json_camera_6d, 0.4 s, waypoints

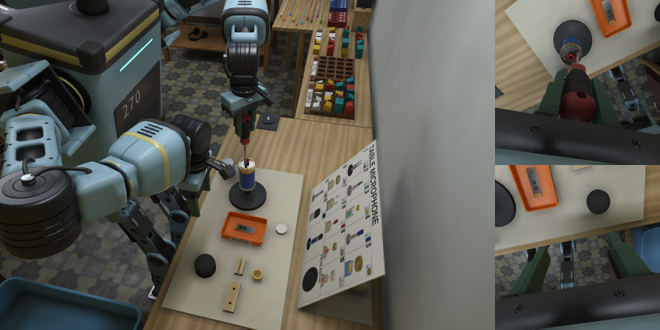R -116 85 818, 1 71 70, -22 69 -69, 74. L -7 -100 900, 1 70 71, -82 42 -40, 31. Base. Camera 889, -2 -70 -71
{"right": {"position": [-0.116, 0.085, 0.818], "rotation": [0.976, 0.144, -0.161, -0.215, 0.686, -0.695], "gripper": 0.074}, "left": {"position": [-0.007, -0.100, 0.900], "rotation": [0.576, 0.578, -0.578, -0.817, 0.416, -0.398], "gripper": 0.031}, "base": [0.000, 0.000, 0.000]}

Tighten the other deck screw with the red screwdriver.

{"right": {"position": [-0.116, 0.085, 0.817], "rotation": [0.976, 0.143, -0.161, -0.215, 0.686, -0.695], "gripper": 0.074}, "left": {"position": [-0.007, -0.098, 0.901], "rotation": [-0.282, 0.680, -0.676, -0.959, -0.185, 0.214], "gripper": 0.000}, "base": [0.000, 0.000, 0.001]}
